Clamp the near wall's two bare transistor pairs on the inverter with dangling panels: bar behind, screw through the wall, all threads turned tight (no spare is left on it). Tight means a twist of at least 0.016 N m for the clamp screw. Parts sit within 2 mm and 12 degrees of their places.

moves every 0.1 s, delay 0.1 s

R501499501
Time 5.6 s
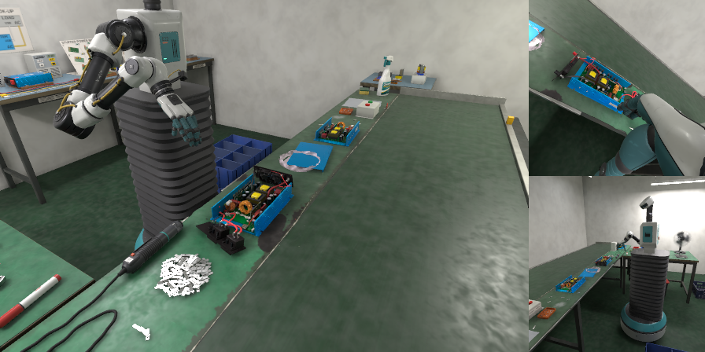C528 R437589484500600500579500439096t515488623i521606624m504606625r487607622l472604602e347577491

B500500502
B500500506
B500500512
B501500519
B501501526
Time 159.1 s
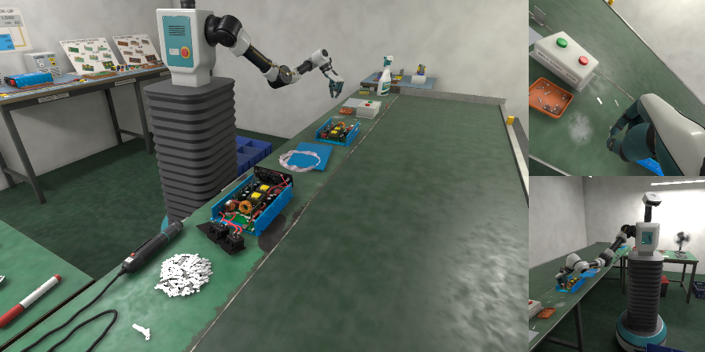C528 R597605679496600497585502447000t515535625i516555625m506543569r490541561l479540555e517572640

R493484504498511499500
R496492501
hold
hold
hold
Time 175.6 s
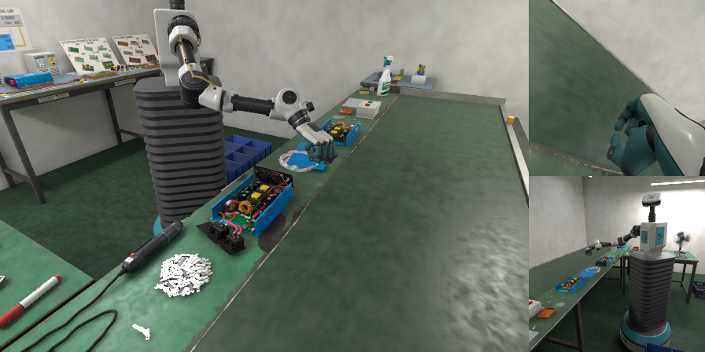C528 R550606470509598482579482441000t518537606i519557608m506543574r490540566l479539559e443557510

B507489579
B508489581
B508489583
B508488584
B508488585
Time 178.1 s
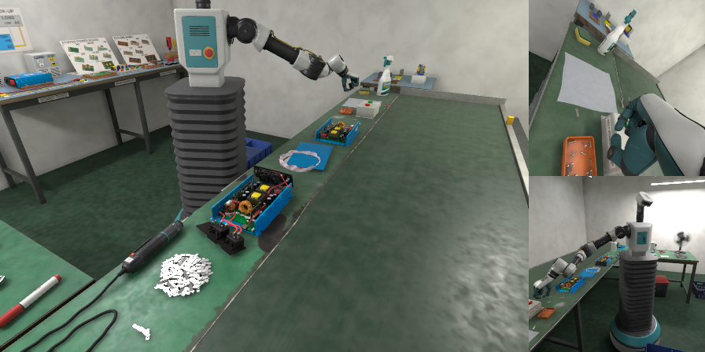C528 R624606708520598503580482557000t518537606i519557608m506543574r490540566l479539559e554557621

hold
hold
hold
hold
hold
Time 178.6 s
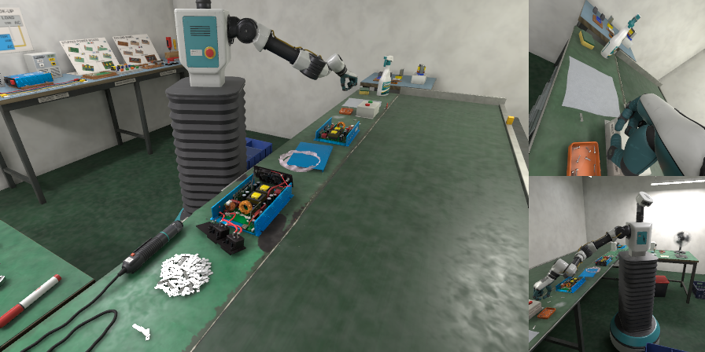C528 R624606710520598503580482558000t518537606i519557608m506543574r490540566l479539559e554557623

hold
R501514496499500499500
R502530493498500498500
R502540492497500498500
R502539492497500498500
R502539492496500498500
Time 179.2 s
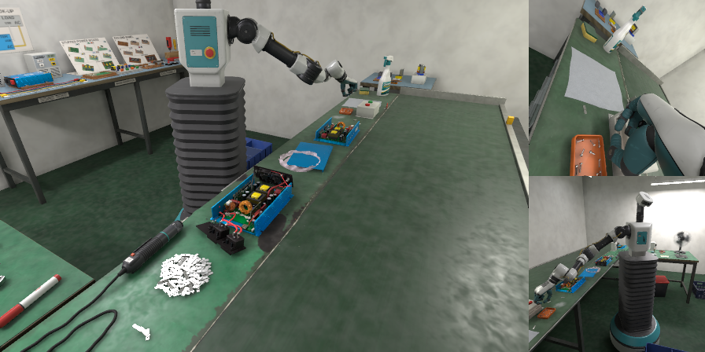C528 R625616708521598500579482558000t518537606i519557608m506543575r490540566l479539559e550564626

R502537492497500498500
R501528495498500498500
R499516498
R498509499
R498508499
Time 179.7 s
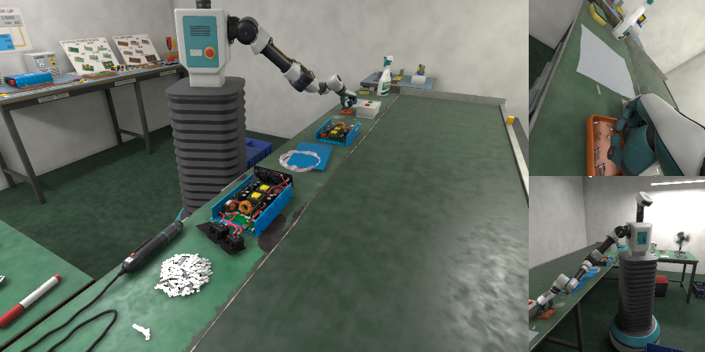C528 R626632705524597496579483559000t518537606i519557608m506543575r490540566l479539559e543573633

R499505499
hold
hold
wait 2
R499497498
hold
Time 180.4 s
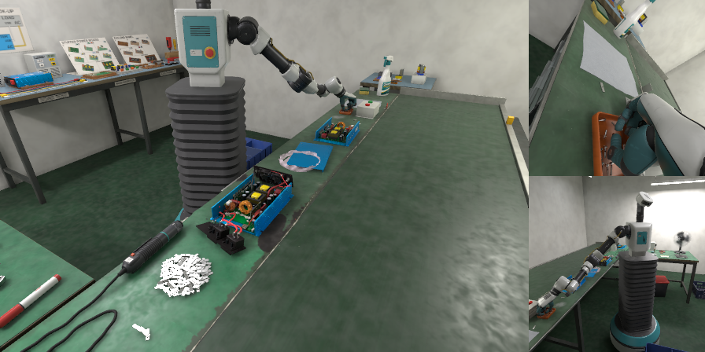C528 R626635705524597496579483559000t518537606i519557608m506543575r490540566l479539559e541574635

hold
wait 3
R499499500
hold
R498500499
R498500499
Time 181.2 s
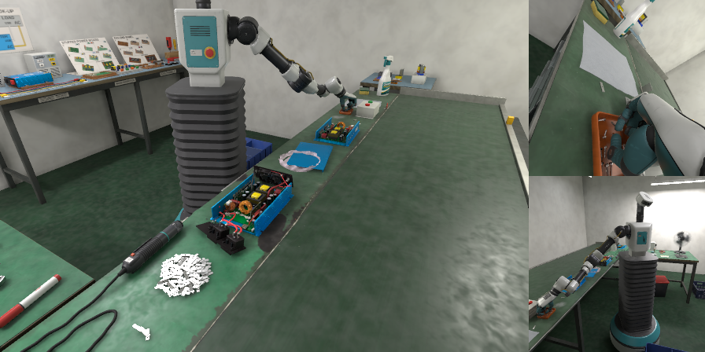C528 R626635705524597496579483559000t518537606i519557608m506543575r490540566l479539559e541574635

hold
R498499500
R498499499
R499500499
R499500499
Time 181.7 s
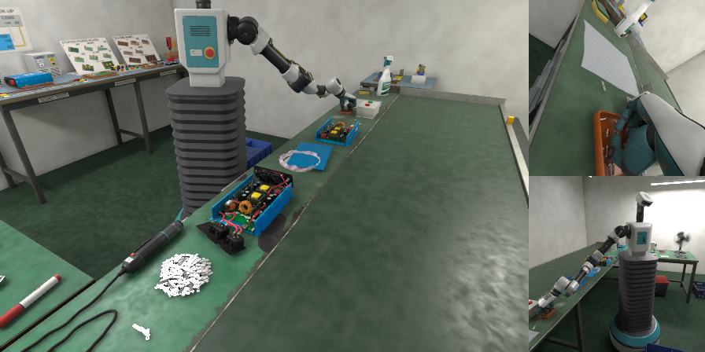C528 R626636705524597496579483559000t518537606i519557608m506543575r490540566l479539559e541574635

R499498499
hold
hold
hold
R498498500
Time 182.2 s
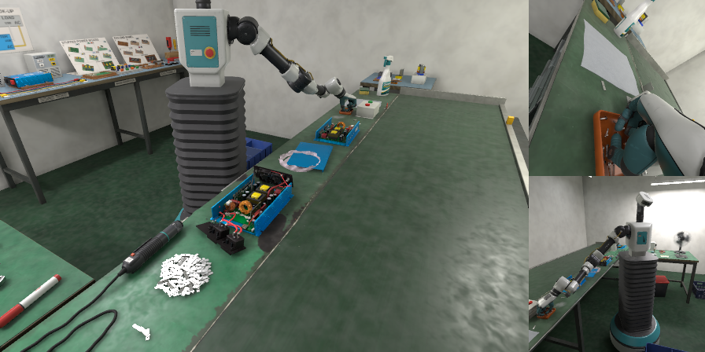C528 R626636705524597496579483559000t518537606i519557608m506543575r490540566l479539559e541574636

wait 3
Ri500498499
Rt500504500i500495499
Ri500495500
Rt500504500i501496500
Rt500500499i500499499
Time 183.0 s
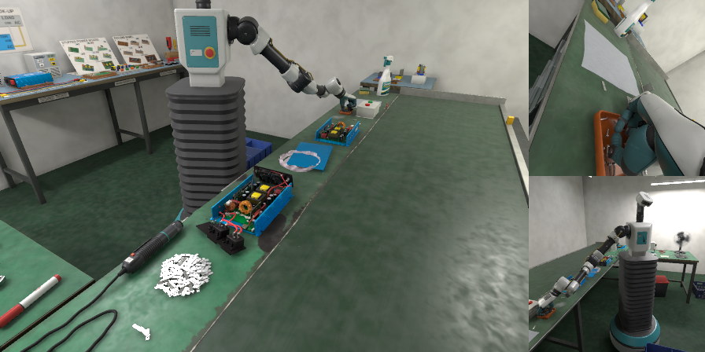C528 R626636705524597496579483559000t517539607i519554608m507543574r490540566l479539559e541574636

Rt501503498i501497497m500500497r500500498l500500498
Rr500500497l501500497
Rt501504498i501496498m500500497r500500497
Rm500500497r500500497l501501498
Rm500500497r500500497l500500498
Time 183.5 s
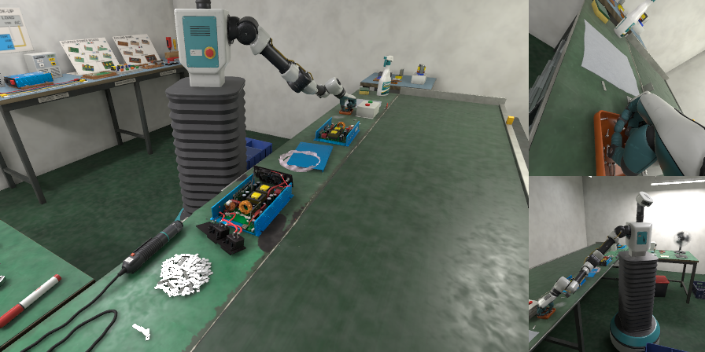C528 R626636705524597496579483559000t518539606i519554608m507544571r490540563l479539557e541574636

Rm500500497r500500497l500500498
hold
Rm500500497r500501498l500501498
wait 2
R499496499m500501498r499501499l500501499
R499494499
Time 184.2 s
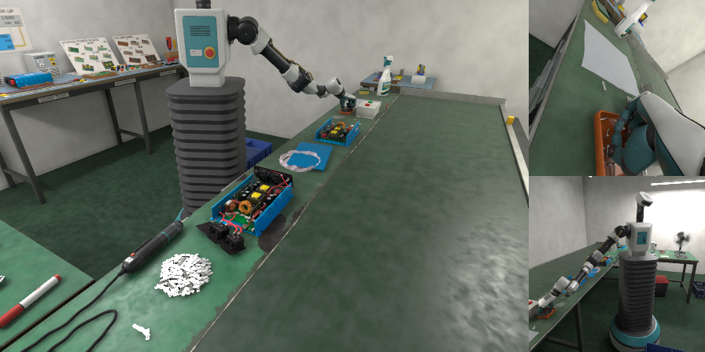C528 R626636705524597496579483559000t518539606i519554608m507544566r490541559l479541553e541574636

R499491499
R498490499
R498489499
R498489500
R499489499
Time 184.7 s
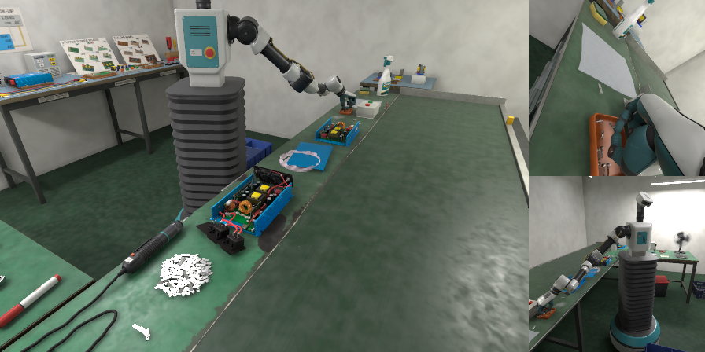C528 R626633705524597496579483559000t518539606i519554608m507545564r490541558l478542552e542573633

R499490499
R499493500
hold
hold
hold
R497484498497498501500
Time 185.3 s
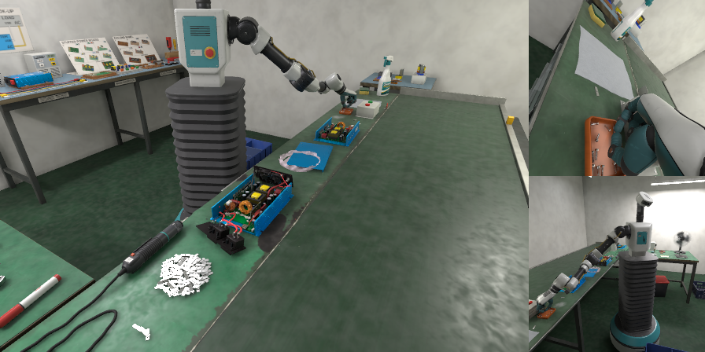C528 R626630705524597496579483559000t518539606i519554608m507545564r490541558l478542552e543572632

R496470497494495502500
R495462497493493503500
R493463497493493503500
R492463498493493503500
R492464498493492504500
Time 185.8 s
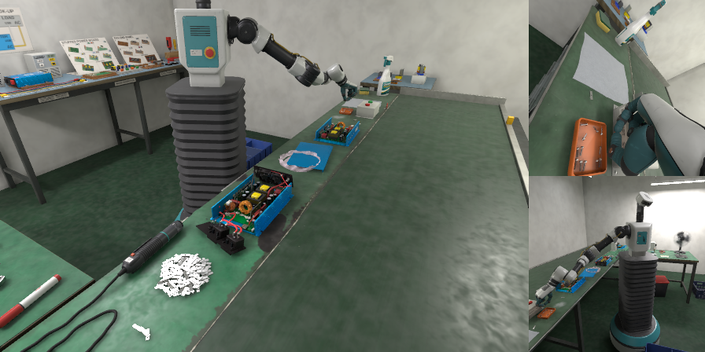C528 R625618704522597490574490566000t518539606i519554608m507545564r490541558l478542552e550564626

R492468498493491504500
R491474499493491504500
R490484499494491504500
R490492499494490504500
R490497499494490504500
